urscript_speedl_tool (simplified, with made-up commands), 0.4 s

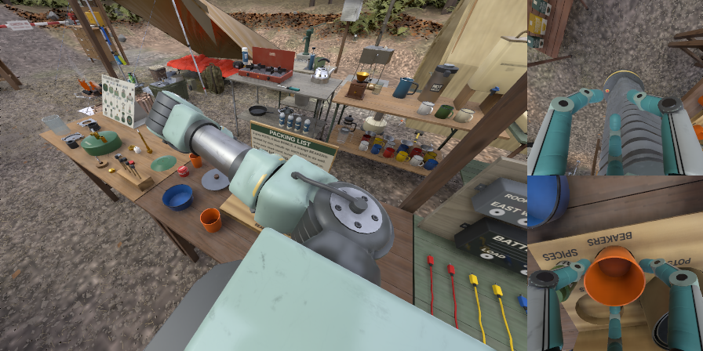R 29 593 387, 0 100 0, -33 0 94, 78, tips 0 -47 147, 41 23 146, -41 23 146. L -451 289 -195, 0 100 0, -48 0 88, 40, tips 0 28 147, 24 -14 147, -24 -14 147. Base. Head -59 45. Camera 672, 0 71 71, 100 0 0

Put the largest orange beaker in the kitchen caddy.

right: speedl(in_tool([0.000, 0.000, 0.000, 0.00, 0.00, 0.00]), a=5)
right: rq_move(91)
right: set_thumb([0.000, -0.033, 0.002])
right: set_index([0.029, 0.020, 0.003])
right: set_middle([-0.029, 0.020, 0.003])
left: speedl(in_tool([0.000, 0.000, 0.000, 0.00, 0.00, 0.00]), a=5)
left: rq_move(183)
left: set_thumb([0.000, 0.000, 0.000])
left: set_index([0.000, 0.000, 0.000])
left: set_middle([0.000, 0.000, 0.000])
set_base([0.000, 0.000, 0.000])
set_head([0.00, 0.00])
